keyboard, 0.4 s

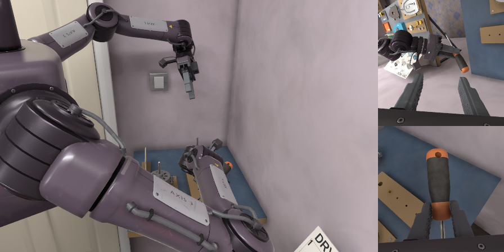R 99 550 752, 40 72 57, 76 9 -64, 26. L 9 298 930, 16 70 -70, 22 66 72, 50. Base. Camera 707, 1 42 91, 100 -1 0

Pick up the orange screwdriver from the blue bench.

R> a35 r64 s13 i10 q21 l13 x26 L> f9 s24
